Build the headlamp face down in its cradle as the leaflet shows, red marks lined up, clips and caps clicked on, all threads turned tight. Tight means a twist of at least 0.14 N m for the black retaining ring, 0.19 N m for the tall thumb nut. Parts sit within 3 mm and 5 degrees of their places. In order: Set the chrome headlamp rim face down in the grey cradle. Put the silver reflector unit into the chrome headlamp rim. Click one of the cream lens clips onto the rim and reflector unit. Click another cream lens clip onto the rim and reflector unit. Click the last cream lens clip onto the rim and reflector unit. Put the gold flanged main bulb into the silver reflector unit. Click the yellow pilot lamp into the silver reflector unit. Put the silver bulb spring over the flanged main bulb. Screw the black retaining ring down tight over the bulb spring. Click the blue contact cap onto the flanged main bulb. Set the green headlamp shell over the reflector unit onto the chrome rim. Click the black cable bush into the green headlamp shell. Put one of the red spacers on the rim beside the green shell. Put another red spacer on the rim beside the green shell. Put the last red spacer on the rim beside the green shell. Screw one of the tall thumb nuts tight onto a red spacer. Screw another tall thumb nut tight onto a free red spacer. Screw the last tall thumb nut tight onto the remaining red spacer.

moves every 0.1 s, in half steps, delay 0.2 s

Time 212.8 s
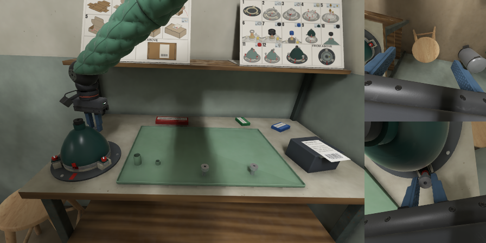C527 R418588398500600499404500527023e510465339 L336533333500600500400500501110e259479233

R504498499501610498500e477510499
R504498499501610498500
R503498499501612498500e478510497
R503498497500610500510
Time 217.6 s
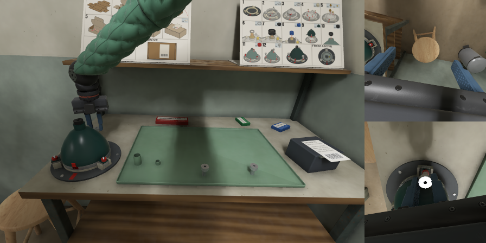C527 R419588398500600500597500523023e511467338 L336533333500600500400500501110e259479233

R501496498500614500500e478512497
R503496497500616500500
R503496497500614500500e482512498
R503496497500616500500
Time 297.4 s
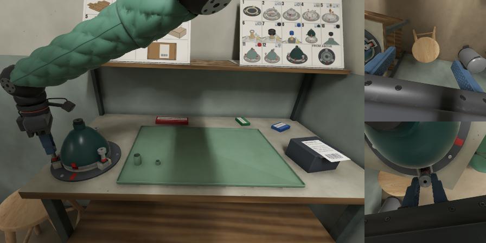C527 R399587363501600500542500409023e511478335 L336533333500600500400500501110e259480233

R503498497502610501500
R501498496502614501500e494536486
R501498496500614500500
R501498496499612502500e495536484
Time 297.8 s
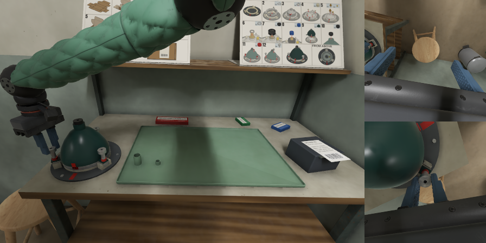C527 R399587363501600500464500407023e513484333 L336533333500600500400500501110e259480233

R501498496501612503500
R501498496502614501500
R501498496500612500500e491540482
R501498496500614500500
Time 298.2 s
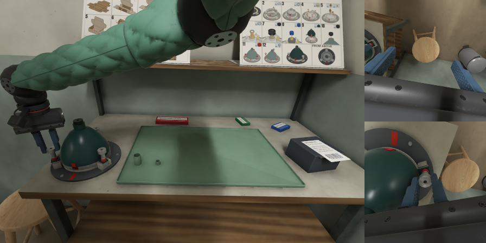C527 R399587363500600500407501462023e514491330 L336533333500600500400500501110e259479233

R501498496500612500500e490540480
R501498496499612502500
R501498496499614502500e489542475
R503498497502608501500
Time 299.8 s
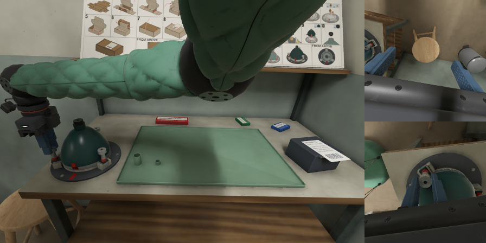C527 R399587363501600500486500599024e516511318 L336533333500600500400500501110e259480233

hold
hold
hold
hold
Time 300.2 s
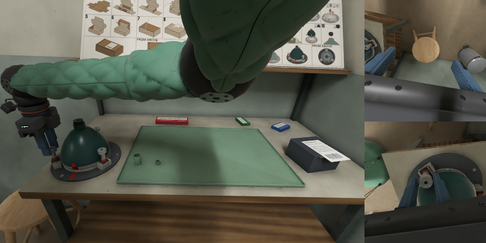C527 R399588363500600500486500599031e516511318 L336533333500600500400500501110e259480233

R503496499
hold
R503496499
R503496499
hold
R503496499
hold
R503494499
R503482499
R503462497502498501500e494482513
R508432494e505470518
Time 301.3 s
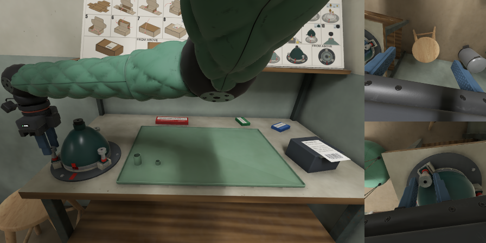C527 R399587363500600500486500599031e516511318 L336533333500600500400500501110e259480233

R520410492500496500500e519464521
R547408486500488500500
R574418478500480500500
R598444470500474500500e589470497
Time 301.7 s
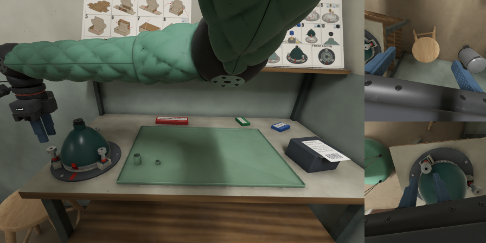C527 R402573362500600501483499599031e520505321 L336533333500600500400500501110e259480233

R609468468498470499540e596472489
R614484465498470499540e598476481
R616488466498470499540e598478475
R616490466498470499522e598476470
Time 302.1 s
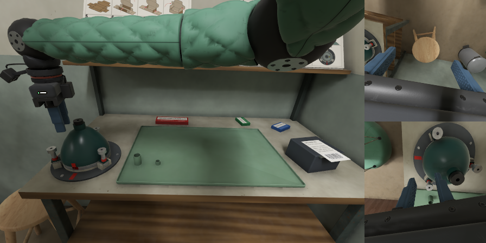C527 R422562356500600501464499593047e541498321 L336533333500600500400500501110e259480233

R616488466500470500500e597472466
R616488466500468500500e598468462
R614488465499470497500e593468460
R612490467499470497500e587468457
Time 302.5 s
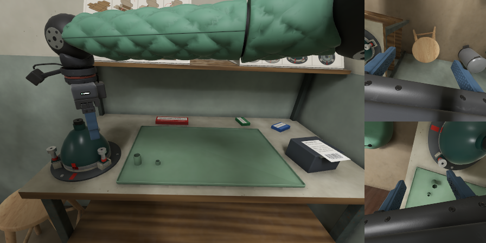C527 R446560350500600501445499583080e564493314 L336533333500600500400500501110e259479233

R607492469500472500500e582468453
R581504476500480500500
R552518483498488499500
R520514492498494499500
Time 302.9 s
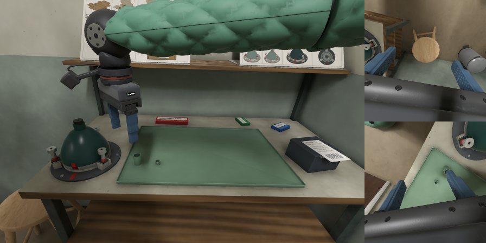C527 R469559344500600501429499570080e585485304 L336533333500600500400500501110e259479233

hold
hold
R503498499
hold
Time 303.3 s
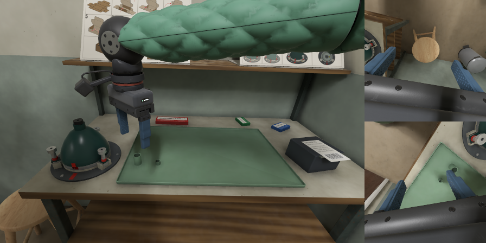C527 R473561343500600500426500567080e590485300 L336533333500600500400500501110e259479233

R503498497
hold
R501500496
hold
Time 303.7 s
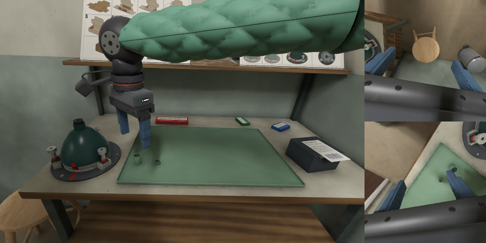C527 R473561343500600500426500567080e590485300 L336533333500600500400500501110e259479233

hold
hold
hold
hold
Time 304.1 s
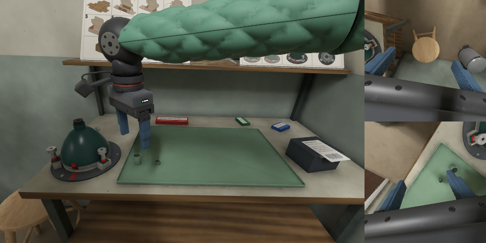C527 R473562343500600500426500567080e590485300 L336533333500600500400500501110e259479233

hold
hold
hold
hold
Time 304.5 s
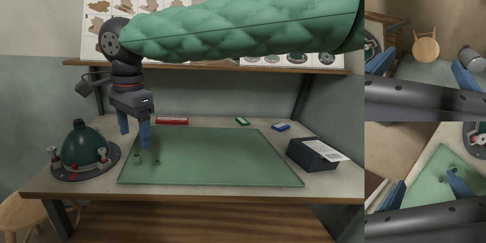C527 R473562342500600500426500567080e590485300 L336533333500600500400500501110e259479233

hold
hold
hold
hold
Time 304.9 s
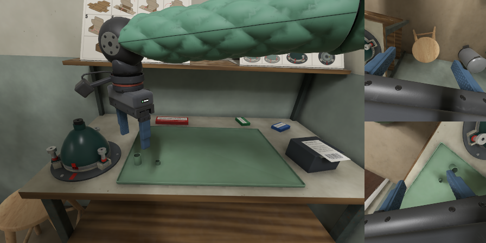C527 R473562342500600500426500567080e590485300 L336533333500600500400500501110e259479233

done
